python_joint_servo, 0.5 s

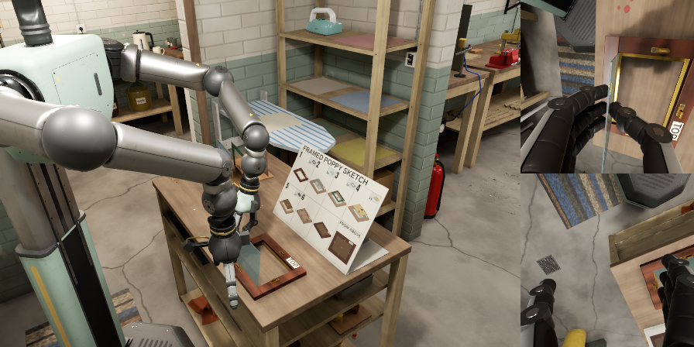R joints 97 31 -125 97 -58 3 43, 525 -196 200, -1 0 -100, -36 93 0, 126, tips 0 -75 145, 23 74 147, 0 74 147, -23 74 147. L joints 74 21 -102 78 -67 5 6, 491 65 135, -21 -19 -96, 73 62 -28, 0, tips 0 10 145, 23 -6 147, 0 -6 147, -23 -6 147. Torso joints 904. Base. Camera 751 -869 878, -17 86 -48, 99 16 -5
right.servo_j([1.698, 0.541, -2.188, 1.686, -1.011, 0.052, 0.752])
right.gripper.move(0.126)
right.move_thumb(0.000, -0.075, 0.145)
right.move_index(0.023, 0.074, 0.147)
right.move_middle(0.000, 0.074, 0.147)
right.move_ring(-0.023, 0.074, 0.147)
left.servo_j([1.293, 0.365, -1.786, 1.354, -1.168, 0.093, 0.112])
left.gripper.move(0.000)
left.move_thumb(0.000, 0.010, 0.145)
left.move_index(0.023, -0.006, 0.147)
left.move_middle(0.000, -0.006, 0.147)
left.move_ring(-0.023, -0.006, 0.147)
torso.move(0.904)
base.move(0.000, 0.000, 0.000)

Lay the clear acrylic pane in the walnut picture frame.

left.servo_j([1.278, 0.330, -1.803, 1.154, -1.173, 0.260, -0.039])
left.gripper.move(0.010)
left.move_thumb(0.000, 0.018, 0.145)
left.move_index(0.023, -0.014, 0.147)
left.move_middle(0.000, -0.014, 0.147)
left.move_ring(-0.023, -0.014, 0.147)
